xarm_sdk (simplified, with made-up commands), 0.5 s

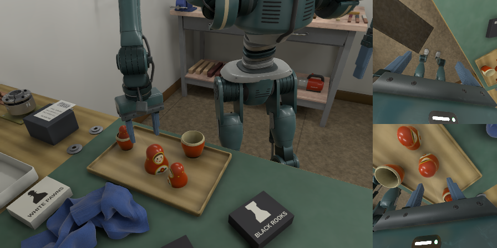R 358 -509 107, 0 -1 -100, 27 -96 1, 58. L 476 49 276, 0 0 -100, 0 -100 0, 110. Base. Camera 941 -499 540, -80 15 -58, 20 98 -3
right.set_servo_cartesian([358.1, -509.3, 107.0, 179.7, 0.1, 15.7])
right.set_gripper_position(445)
left.set_servo_cartesian([476.2, 48.7, 275.6, -180.0, -0.1, 0.0])
left.set_gripper_position(850)
base.move(0.0, 0.0, 0.0)

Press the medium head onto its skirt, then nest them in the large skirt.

right.set_servo_cartesian([446.8, -444.0, 102.6, 179.8, -0.1, 23.8])
left.set_servo_cartesian([476.2, 49.0, 275.2, -180.0, 0.0, 0.0])
